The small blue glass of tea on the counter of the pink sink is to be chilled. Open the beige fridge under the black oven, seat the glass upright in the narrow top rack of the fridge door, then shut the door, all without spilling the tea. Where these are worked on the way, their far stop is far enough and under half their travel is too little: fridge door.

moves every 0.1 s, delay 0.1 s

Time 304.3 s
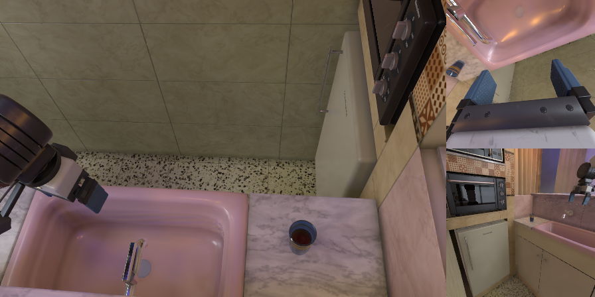C558 R423659327512599505408509538094e294544396

hold
R502499502500499500500
R504499506499498500500
R508498514497495499500
R514498522496492498500
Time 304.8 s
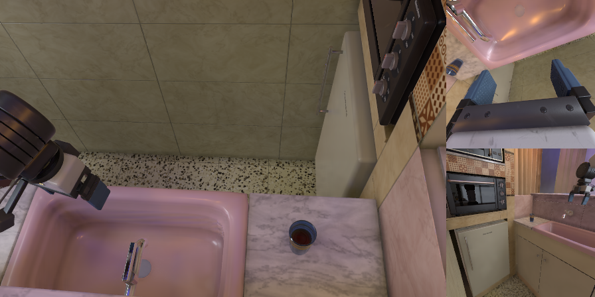C558 R424658328512599504407509536094e294544396

R520499531495489498500
R525502539494487498500
R529506543494486497500
R531510544494486497500
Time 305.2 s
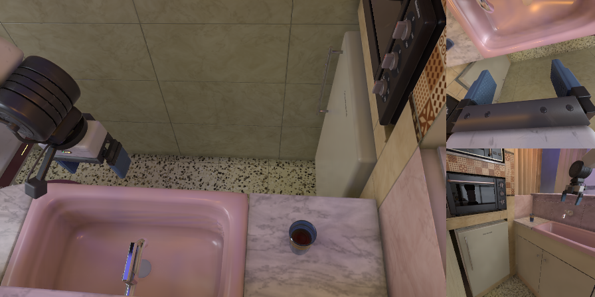C558 R433659343515599498403515518094e294544399

R531514543493486497500
R531516543493486497500
R531518542494485497500
R531519541494485497500
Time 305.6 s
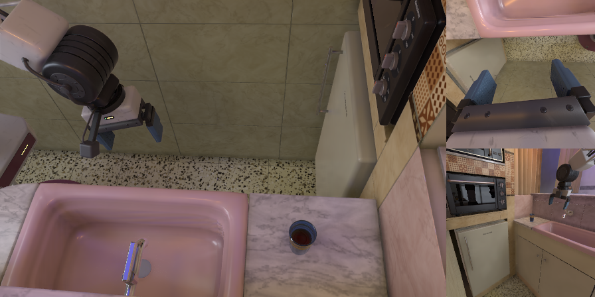C558 R445665361520598492402519496094e300545402

R531520541494486497500
R531521541494486497460
R531523541494486497460
R531523540494486497460
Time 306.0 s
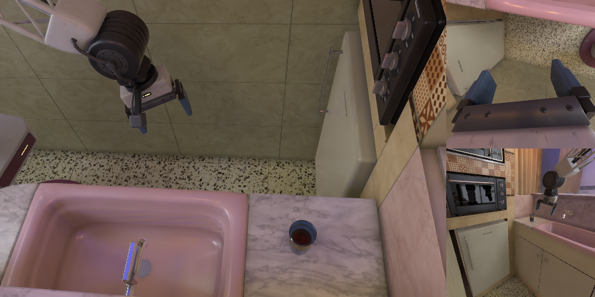C558 R458673379526596488406522474094e309548404

R531523540494487497500
R531524540494487497500
R530524540493486496463
R530524539494486497500
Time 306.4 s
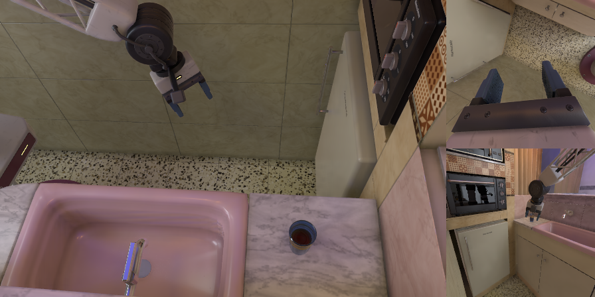C558 R471683396532593485414522454059e321552408

R530524539494487497500
R530526539494487497500
R531524540494486497500
R530525539494486497500
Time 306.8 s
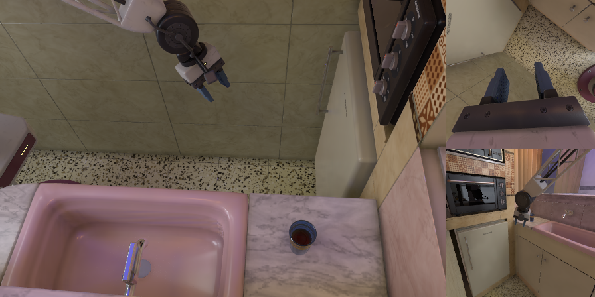C558 R483694413539590483426520436045e334558414

R530525540494487497500
R530525540494487497500
R530525539494487497500
R530524540494486497500
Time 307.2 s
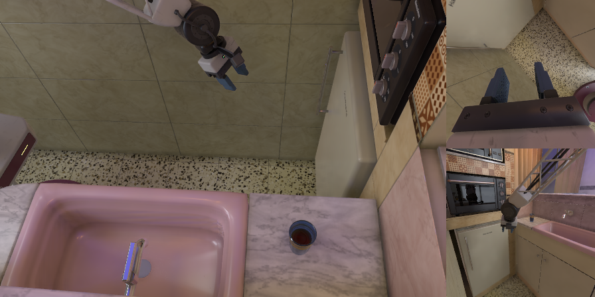C558 R496704431546587484441517421045e347566421

R529524540494486497500
R529524540494487497500
R529524541494487497500
R530523541494487497500
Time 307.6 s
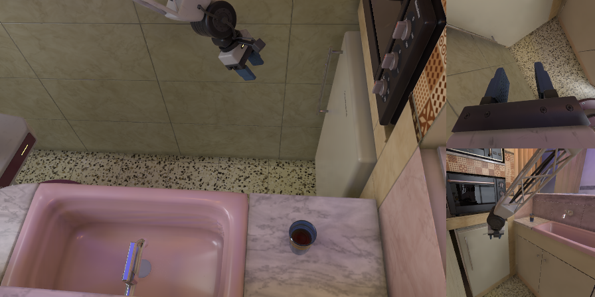C558 R507713446552584486456512411045e360575429

R529523541494487497500
R528522540494487497500e527523521
R525519537495489497500
R521515531496491498500
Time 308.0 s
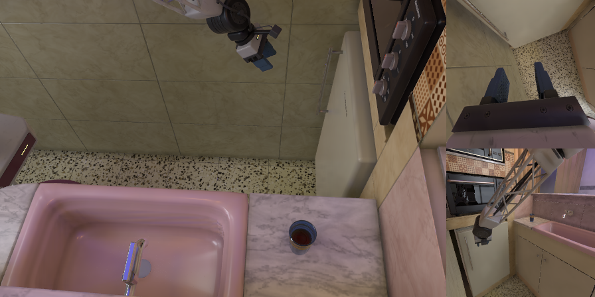C558 R519723464558581489474505403045e371586438

R516510523497493498500
R510507515498495499500
R506503507
hold
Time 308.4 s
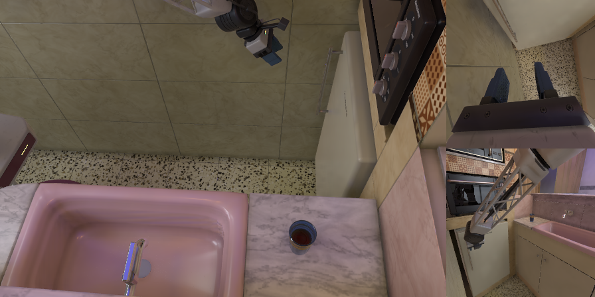C558 R526728475561579491485500401045e377592444

hold
hold
R500500500
R501500500
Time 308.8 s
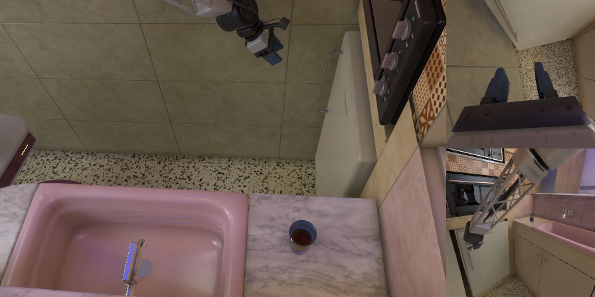C558 R526728475561579491486500401045e377592444

R504502500
R510504501
R519508501500500499500
R528512502500501499500
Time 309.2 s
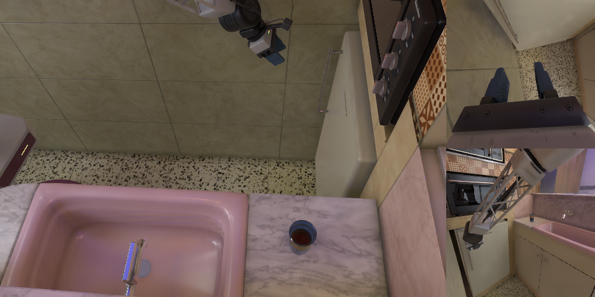C558 R529729476561579491486500401045e379594444

R537517502499501499500
R544518503499501498500
R547520503500502498500
R545519503
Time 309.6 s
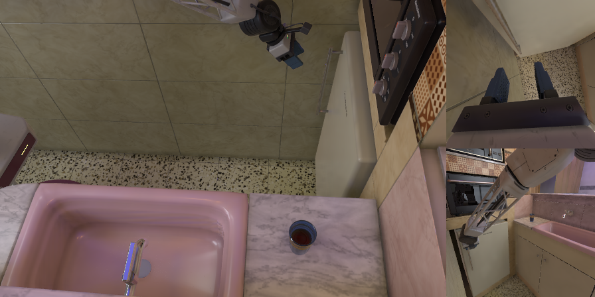C558 R545736477562578490484500401045e390605446

R539515502500501499500
R533510501
R527508500
R523506499500500499464
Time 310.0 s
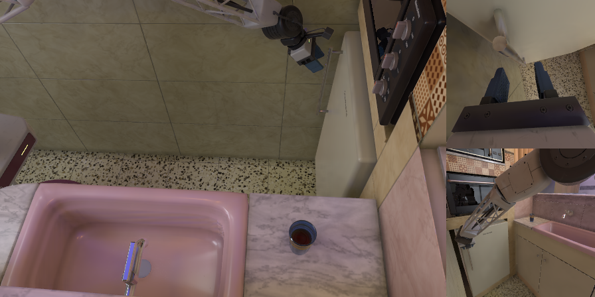C558 R561742478563577489482500402045e401619448

R517504499
R512502499
R506501499
hold
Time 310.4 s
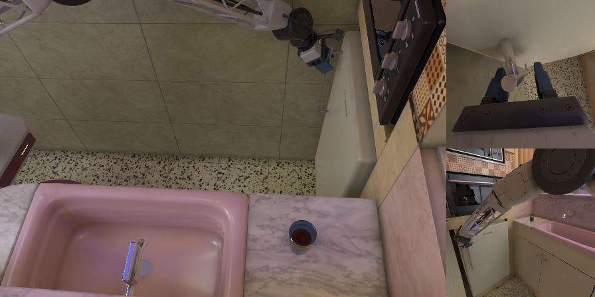C558 R568744478563577489482500402036e406625448

hold
hold
R500499501500500500496
hold
